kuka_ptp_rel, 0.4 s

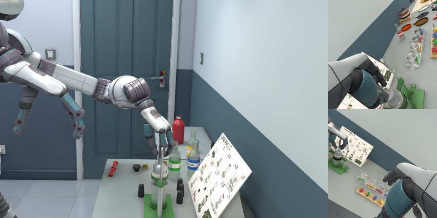R joints -1 65 59 129 79 -98 17, 432 -542 445, 0 0 -100, 100 0 0, 119, tips 21 -14 152, 30 130 154, 6 130 155. L joints 85 19 -70 98 46 -68 28, 726 -168 239, 11 -1 -99, -71 70 -8, 14, tips 21 -41 153, 30 -76 155, 6 -75 154. Torso joints 510. Base. Camera 658 -1318 702, 7 97 -25, 100 -6 4

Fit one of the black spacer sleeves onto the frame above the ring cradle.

R: PTP_REL {A1 -0.01, A2 0.00, A3 -0.05, A4 -0.04, A5 -0.02, A6 0.04, A7 -0.02}
L: PTP_REL {A1 2.68, A2 -0.01, A3 0.61, A4 0.66, A5 2.45, A6 -1.87, A7 0.39}
L: GRIP(24.4)
L: SET_thumb({thumb_x -0.5, thumb_y 5.6, thumb_z -0.4})
L: SET_index({index_x 0.0, index_y -4.7, index_z -0.8})
L: SET_middle({middle_x 0.2, middle_y -3.6, middle_z 0.1})
